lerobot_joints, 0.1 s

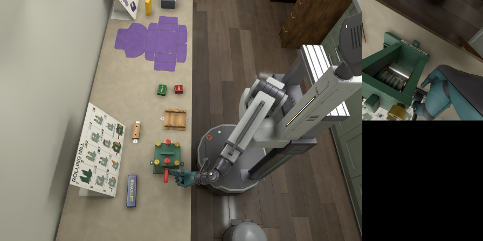R joints -54 79 44 -57 -63 -90, 547 359 115, 97 -24 4, 5 5 -100, 18, tips 15 21 122, 15 75 123, 7 34 81, -9 31 74, -18 31 67. Torso joints 704. Base. Camera 592 716 1370, -7 -47 -88, -100 3 6
{"j1.pos": -54.0, "j2.pos": 78.5, "j3.pos": 43.8, "j4.pos": -56.7, "j5.pos": -63.3, "j6.pos": -89.8, "grip.pos": 20, "thumb_x.pos": 15.3, "thumb_y.pos": 21.1, "thumb_z.pos": 122.1, "index_x.pos": 15.3, "index_y.pos": 74.6, "index_z.pos": 123.0, "middle_x.pos": 6.9, "middle_y.pos": 34.1, "middle_z.pos": 80.7, "ring_x.pos": -8.5, "ring_y.pos": 30.8, "ring_z.pos": 74.0, "little_x.pos": -18.2, "little_y.pos": 30.7, "little_z.pos": 66.8, "t1.pos": 704.0, "forward.pos": 0.0, "left.pos": 0.0, "turn_left.pos": 0.0}

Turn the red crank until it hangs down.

{"j1.pos": -54.0, "j2.pos": 78.5, "j3.pos": 43.7, "j4.pos": -56.7, "j5.pos": -63.2, "j6.pos": -89.8, "grip.pos": 20, "thumb_x.pos": 15.4, "thumb_y.pos": 22.0, "thumb_z.pos": 122.1, "index_x.pos": 15.2, "index_y.pos": 74.1, "index_z.pos": 123.0, "middle_x.pos": 6.3, "middle_y.pos": 36.1, "middle_z.pos": 85.6, "ring_x.pos": -8.5, "ring_y.pos": 31.8, "ring_z.pos": 77.0, "little_x.pos": -17.7, "little_y.pos": 32.2, "little_z.pos": 70.4, "t1.pos": 704.0, "forward.pos": -0.2, "left.pos": -0.1, "turn_left.pos": 0.0}
